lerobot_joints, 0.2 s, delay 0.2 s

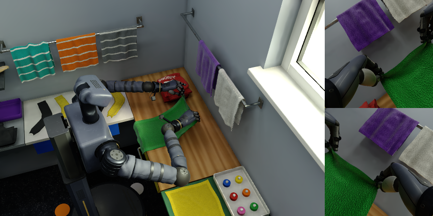R joints 67 29 -86 107 -16 -68 89, 636 -14 964, 73 13 -67, 66 12 74, 0, tips 15 44 124, 22 53 127, 4 51 126, -12 47 121, -28 49 109. L joints 38 50 -43 102 18 -18 43, 665 193 965, 67 -31 -67, -61 28 -74, 0, tips 15 -41 124, 22 -51 126, 5 -48 126, -12 -46 122, -28 -88 110. Torso joints 649. Base. Camera -98 -1083 2397, 30 62 -73, 90 -44 -1
{"right_j1.pos": 66.7, "right_j2.pos": 28.8, "right_j3.pos": -86.2, "right_j4.pos": 107.3, "right_j5.pos": -16.5, "right_j6.pos": -67.6, "right_j7.pos": 89.1, "right_grip.pos": 0, "right_thumb_x.pos": 15.2, "right_thumb_y.pos": 44.4, "right_thumb_z.pos": 124.3, "right_index_x.pos": 21.8, "right_index_y.pos": 53.2, "right_index_z.pos": 126.5, "right_middle_x.pos": 3.7, "right_middle_y.pos": 50.6, "right_middle_z.pos": 125.6, "right_ring_x.pos": -12.4, "right_ring_y.pos": 46.7, "right_ring_z.pos": 121.2, "right_little_x.pos": -28.0, "right_little_y.pos": 48.5, "right_little_z.pos": 109.2, "left_j1.pos": 38.4, "left_j2.pos": 49.8, "left_j3.pos": -43.5, "left_j4.pos": 102.4, "left_j5.pos": 17.6, "left_j6.pos": -18.4, "left_j7.pos": 42.7, "left_grip.pos": 0, "left_thumb_x.pos": 15.4, "left_thumb_y.pos": -41.3, "left_thumb_z.pos": 123.7, "left_index_x.pos": 22.2, "left_index_y.pos": -50.8, "left_index_z.pos": 125.8, "left_middle_x.pos": 4.5, "left_middle_y.pos": -47.7, "left_middle_z.pos": 126.0, "left_ring_x.pos": -12.3, "left_ring_y.pos": -46.3, "left_ring_z.pos": 121.8, "left_little_x.pos": -27.7, "left_little_y.pos": -88.1, "left_little_z.pos": 109.6, "t1.pos": 648.6, "forward.pos": 0.0, "left.pos": 0.0, "turn_left.pos": 0.0}

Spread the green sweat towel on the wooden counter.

{"right_j1.pos": 68.6, "right_j2.pos": 25.8, "right_j3.pos": -86.8, "right_j4.pos": 93.3, "right_j5.pos": -1.6, "right_j6.pos": -58.8, "right_j7.pos": 85.2, "right_grip.pos": 0, "right_thumb_x.pos": 20.3, "right_thumb_y.pos": 82.7, "right_thumb_z.pos": 101.5, "right_index_x.pos": 18.5, "right_index_y.pos": 26.3, "right_index_z.pos": 113.3, "right_middle_x.pos": 5.0, "right_middle_y.pos": 38.6, "right_middle_z.pos": 118.7, "right_ring_x.pos": -12.4, "right_ring_y.pos": 47.1, "right_ring_z.pos": 121.2, "right_little_x.pos": -27.8, "right_little_y.pos": 49.4, "right_little_z.pos": 109.1, "left_j1.pos": 51.5, "left_j2.pos": 43.6, "left_j3.pos": -57.7, "left_j4.pos": 88.3, "left_j5.pos": 28.5, "left_j6.pos": -24.8, "left_j7.pos": 36.8, "left_grip.pos": 0, "left_thumb_x.pos": 21.0, "left_thumb_y.pos": -78.5, "left_thumb_z.pos": 101.4, "left_index_x.pos": 18.1, "left_index_y.pos": -27.4, "left_index_z.pos": 113.6, "left_middle_x.pos": 5.0, "left_middle_y.pos": -35.6, "left_middle_z.pos": 118.5, "left_ring_x.pos": -12.4, "left_ring_y.pos": -47.0, "left_ring_z.pos": 121.5, "left_little_x.pos": -27.6, "left_little_y.pos": -88.9, "left_little_z.pos": 109.7, "t1.pos": 648.4, "forward.pos": 0.0, "left.pos": 0.0, "turn_left.pos": 0.0}
